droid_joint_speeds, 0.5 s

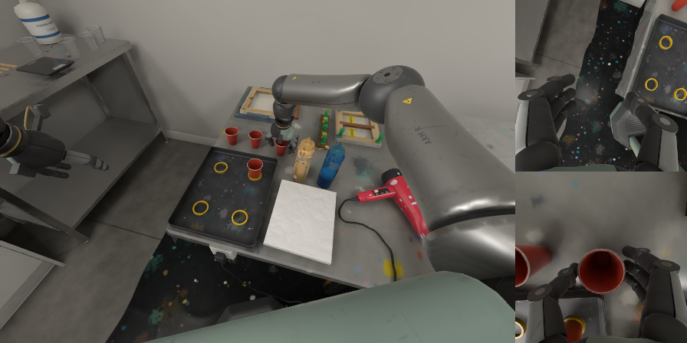R joints 95 18 -123 57 -59 6 -111, 728 -237 52, 24 -11 -97, -43 -90 0, 62, tips 0 -40 145, 23 39 147, 0 39 146, -23 39 147. L joints 120 72 -104 118 -78 1 -145, 537 352 265, 40 -9 -91, -21 -98 1, 77, tips 0 48 145, 23 -46 147, 0 -46 147, -23 -46 147. Torso joints 666. Base. Camera 130 -14 647, 62 -12 -78, -19 -98 0

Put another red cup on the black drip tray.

[0.00, 0.00, 0.00, 0.00, 0.00, 0.00, 0.00, 0.64, 0.000, 0.015, 0.000, 0.000, -0.014, 0.000, 0.000, -0.014, 0.000, 0.000, -0.014, 0.000, 0.00, 0.00, 0.00, 0.00, 0.00, 0.00, 0.00, 0.39, 0.000, 0.000, 0.000, 0.000, 0.000, 0.000, 0.000, 0.000, 0.000, 0.000, 0.000, 0.000, 0.000, 0.000, 0.000, 0.000]
